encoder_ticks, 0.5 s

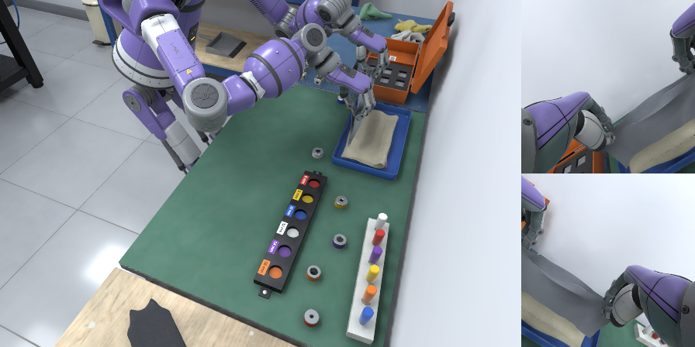R joints 82 35 -62 110 22 -81 62, 586 -93 159, 23 0 -97, 97 1 23, 0, tips 16 42 121, 21 57 124, 4 58 124, -13 56 121. L joints 61 19 -32 110 7 -88 36, 584 101 159, 22 0 -97, -97 -1 -22, 0, tips 16 -42 123, 21 -57 125, 4 -57 124, -13 -53 122. Torso joints 436. Base. Camera 662 -892 731, -27 63 -73, 92 40 0
2983,2452,1340,3297,2302,1129,2750,0,16,42,121,21,57,124,4,58,124,-13,56,121,2743,2264,1682,3305,2133,1042,2462,0,16,-42,123,21,-57,125,4,-57,124,-13,-53,122,436,0,0,2048

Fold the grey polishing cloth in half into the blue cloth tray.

3016,2387,1349,3116,2307,1228,2683,0,16,44,121,20,55,123,4,58,124,-13,57,121,2820,2230,1674,3121,2143,1151,2432,0,16,-48,121,20,-51,123,4,-57,124,-13,-53,122,437,0,0,2048
